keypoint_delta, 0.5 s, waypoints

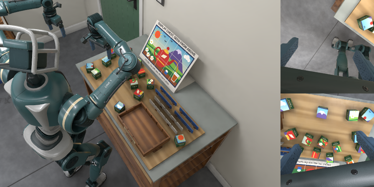R -220 882 927, 0 100 0, -81 0 59, 110. L -519 907 1141, 0 100 0, 81 0 -59, 110. Base. Camera 2011, 0 81 59, 100 0 0

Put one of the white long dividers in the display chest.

R516496490460500519539500480 L500500499500499501500499501 B500500499
